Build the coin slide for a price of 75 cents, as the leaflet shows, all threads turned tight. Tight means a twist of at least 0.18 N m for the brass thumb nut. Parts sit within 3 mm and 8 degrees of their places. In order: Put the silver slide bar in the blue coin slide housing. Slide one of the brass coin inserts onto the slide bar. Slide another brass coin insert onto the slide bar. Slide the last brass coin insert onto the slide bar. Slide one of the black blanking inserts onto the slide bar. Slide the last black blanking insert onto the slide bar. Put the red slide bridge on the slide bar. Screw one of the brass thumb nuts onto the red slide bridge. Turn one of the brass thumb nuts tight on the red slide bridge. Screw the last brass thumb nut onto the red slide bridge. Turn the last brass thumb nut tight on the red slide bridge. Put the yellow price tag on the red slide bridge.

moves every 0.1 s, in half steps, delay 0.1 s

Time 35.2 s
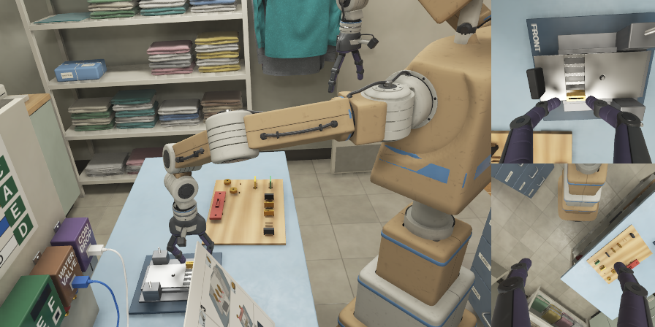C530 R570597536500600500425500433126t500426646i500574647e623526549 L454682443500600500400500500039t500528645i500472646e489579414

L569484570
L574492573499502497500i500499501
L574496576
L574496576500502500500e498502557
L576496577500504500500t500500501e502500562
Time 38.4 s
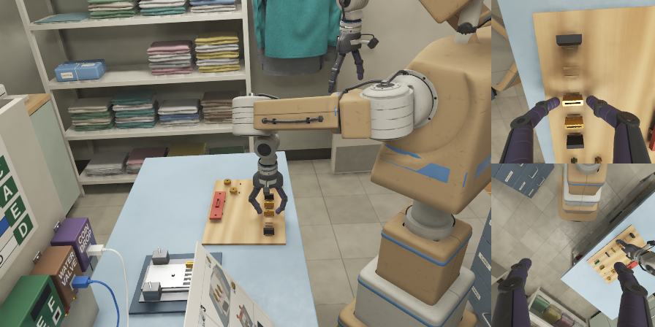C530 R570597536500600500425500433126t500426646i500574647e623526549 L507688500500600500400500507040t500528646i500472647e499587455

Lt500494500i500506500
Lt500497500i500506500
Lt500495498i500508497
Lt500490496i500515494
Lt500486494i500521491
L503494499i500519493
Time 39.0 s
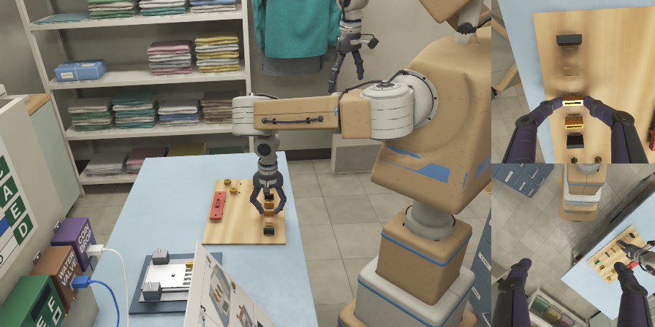C530 R570597536500600500425500433126t500426646i500574647e623526549 L507687500500600500400500507028t500522647i500478647e499587455

L501476498t500486495i500520493
L497458493
L482444476500498500500
L467440456e474458456
L450454438e472460441
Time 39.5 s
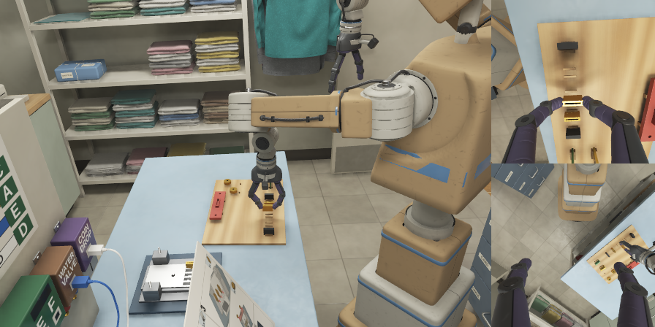C530 R570597536500600500425500433126t500426646i500574647e623526549 L505680497500600501400500506027t500521646i500478646e496583452

L441476427498498499500e476478431
L437490422
L435496421500498500500
L437498422
L436496419499498502500
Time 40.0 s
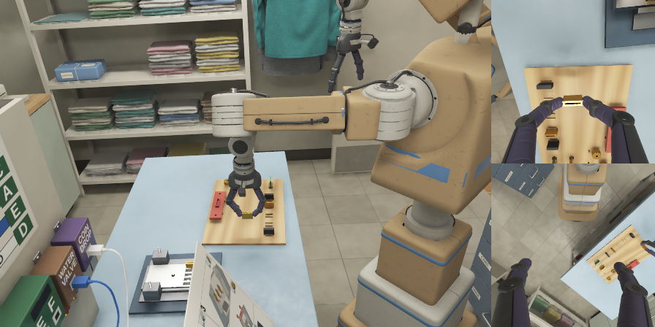C530 R570597536500600500425500433126t500426646i500574647e623526549 L489674478500600501400500505027t500521646i500478646e490577431

L436496419
L435496418499498502500
L433496420
L437496422500498500500
L437498422e502496472
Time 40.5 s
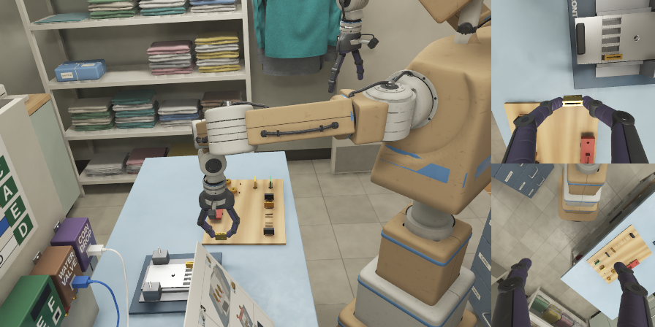C530 R570597536500600500425500433126t500426646i500574647e623526549 L470674456500600501400500503027t500521646i500478646e489576414

L437502422499496502500
L443508431
L453516440
L474522466
L493522486
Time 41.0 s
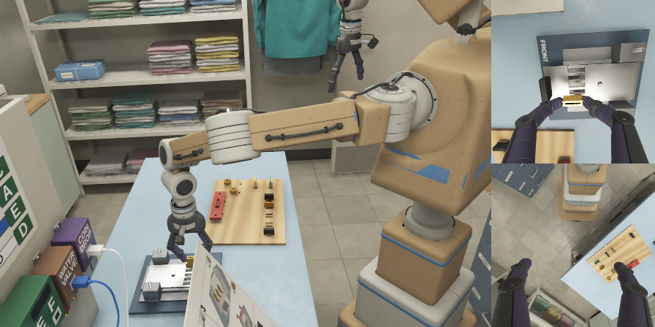C530 R570597536500600500425500433126t500426646i500574647e623526549 L454677437501600501400501501027t500521646i500478646e490577408

L503512499
hold
hold
hold
hold
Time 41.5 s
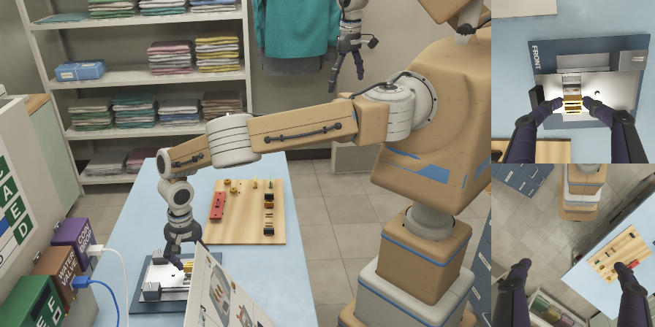C530 R570597536500600500425500433126t500426646i500574647e623526549 L452681435500600500400500501027t500521646i500478646e490579409

L504500498503500499500
L505506496
L505508496503500499500
L504508498
L503506499
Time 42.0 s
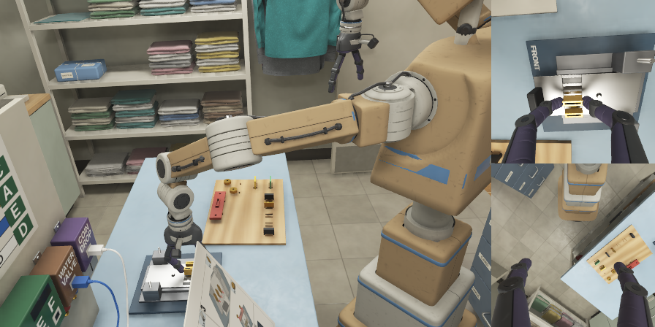C530 R570597536500600500425500433126t500426646i500574647e623526549 L453683435501600502400501501027t500521646i500478646e490580408

L504506501
L504506501
L503504499
hold
hold
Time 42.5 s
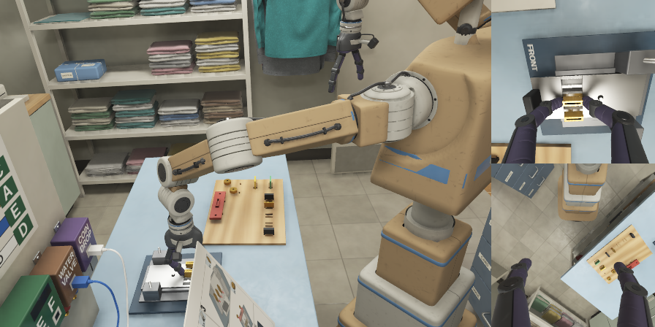C530 R570597536500600500425500433126t500426646i500574647e623526549 L453685435501600502400501501027t500521646i500478646e490582409

hold
Lt500493498i500510497
Lt500501500i500501500
Lt500502500i500498500
Lt500504500i500496500
Lt500506500i500494500
Lt500507500i500493500
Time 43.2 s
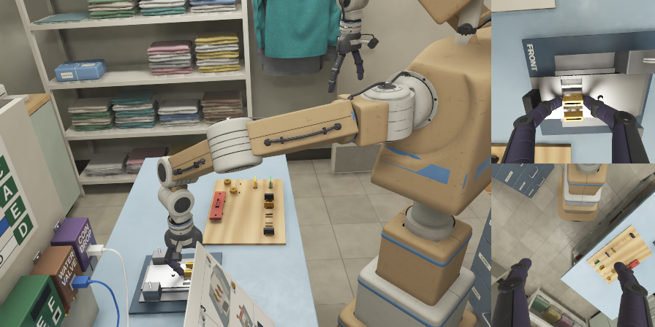C530 R570598536500600500425500433126t500426646i500574647e623526549 L452685435501600502400501501031t500524646i500476646e490582409

Lt500507500i500493500
Lt500506501
L506488499i500496501
L506468499t500502501i500498501
L514446512t500494499i500507499
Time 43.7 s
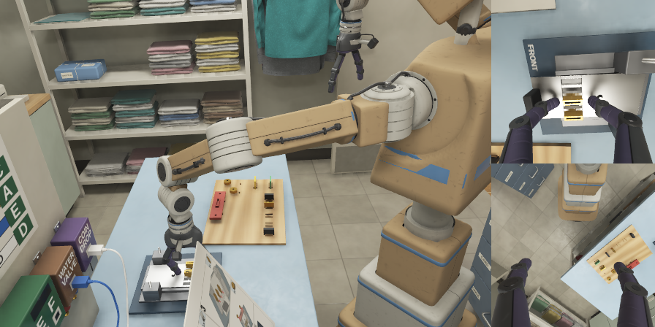C530 R570598536500600500425500433126t500426646i500574647e623526549 L453684435501600502400501501045t500532646i500470646e490581409

L528434533t500488497i500516496
L544442553t500485496i500521494
L556462571498502499500t500503501i500496501
L561482582i500489503e493488543
L563492585498502499500
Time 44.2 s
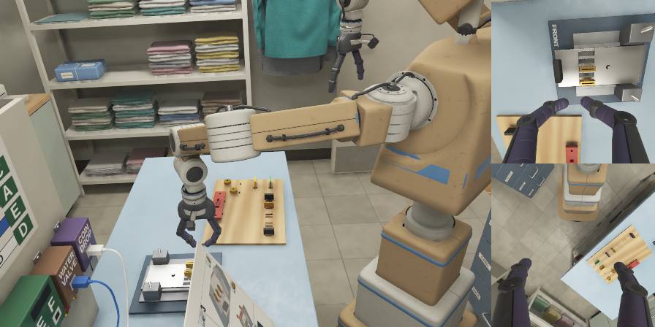C530 R570597536500600500425500433126t500426646i500574647e623526549 L462671448500600502400500502025t500523645i500482644e490575407

L566494585
L565496582500502500500
L564496581
L564498584501502498500
L564498584
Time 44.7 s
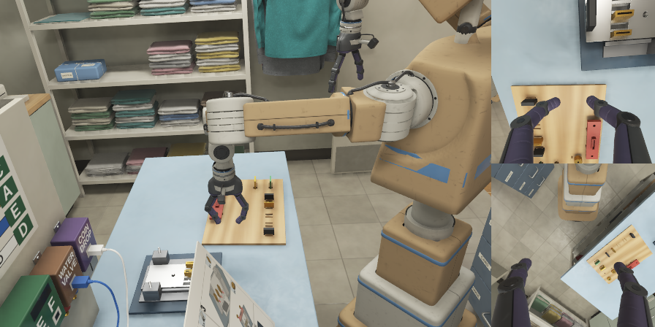C530 R570597536500600500425500433126t500426646i500574647e623526549 L479671471500600501400500503041t500529646i500472646e489575422

L566496585500502500500e510502586
L564496584e517498586
L564496584500502500500
L564498581
L565502582500502500500
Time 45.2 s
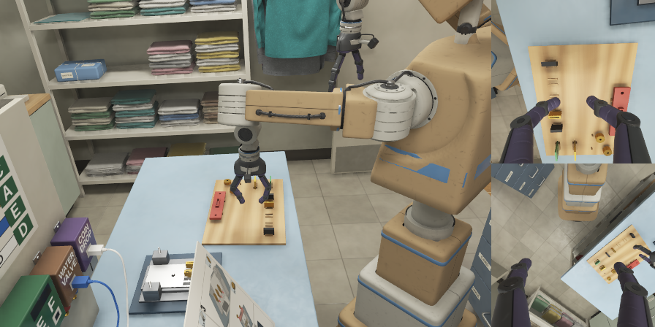C530 R570597536500600500425500433126t500426646i500574647e623526549 L496671494500600501400500505041t500529646i500472646e493575444

L558514575500504500500
L548532561
L535540545
L517536518
L506526502
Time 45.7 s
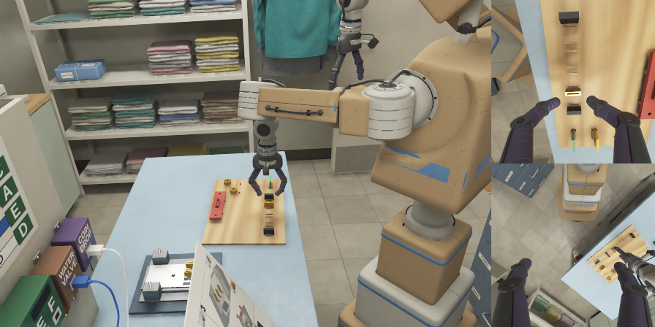C530 R570598536500600500425500433126t500426646i500574647e623526549 L508679511501600500400501507041t500529646i500472646e503581463

L501510498
hold
hold
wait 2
L501504498
L500512500499500502500
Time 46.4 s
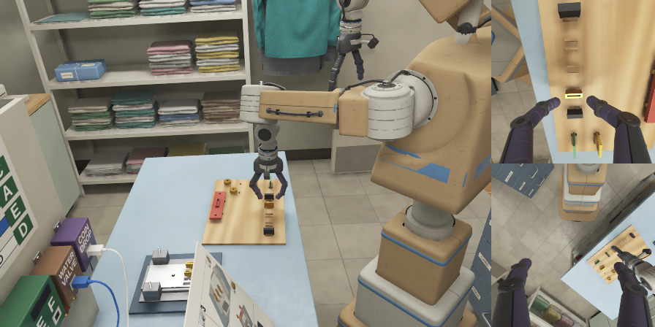C530 R570597536500600500425500433126t500426646i500574647e623526549 L508681511500600501400500507041t500529646i500472646e504584464

L500516500
L502516501
L503516499
L504514498
hold
